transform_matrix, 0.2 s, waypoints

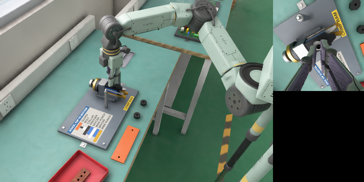R 734 65 124, 0 0 -100, -92 40 0, 8. Base. Camera 344 685 806, 28 -64 -71, -89 -46 6
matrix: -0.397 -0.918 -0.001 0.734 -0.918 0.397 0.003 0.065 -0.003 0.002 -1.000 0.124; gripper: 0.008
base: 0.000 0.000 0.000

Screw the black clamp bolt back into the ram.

matrix: -0.255 -0.967 -0.001 0.733 -0.967 0.255 0.002 0.065 -0.002 0.001 -1.000 0.124; gripper: 0.017
